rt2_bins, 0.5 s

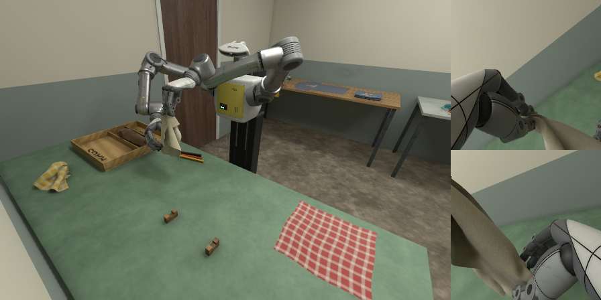R 711 64 971, 2 83 -56, 100 1 4, 36, tips 14 24 134, 25 76 135, 6 76 135, -12 76 131. L 723 141 1142, 34 -2 -94, -94 6 -34, 0, tips 18 -48 133, 28 -57 137, 6 -46 133, -11 -52 132. Base. Camera 1196 766 1410, -70 -52 -50, -61 79 3

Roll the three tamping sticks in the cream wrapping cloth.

0 128 128 128 128 128 128 246 129 143 124 127 118 126 128 122 126 128 121 128 128 128 128 128 128 128 255 128 128 128 128 128 128 128 128 128 128 128 128 128 128 128
